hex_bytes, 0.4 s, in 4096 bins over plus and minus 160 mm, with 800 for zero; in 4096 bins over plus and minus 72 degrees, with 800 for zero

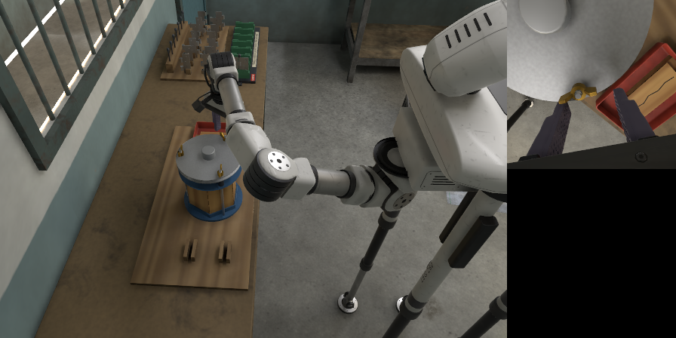R -78 780 888, 0 100 0, -80 0 60, 50. Camera 1829, 1 73 68, 100 -1 0

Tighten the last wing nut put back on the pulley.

88978C82C7FA8017FD8C1
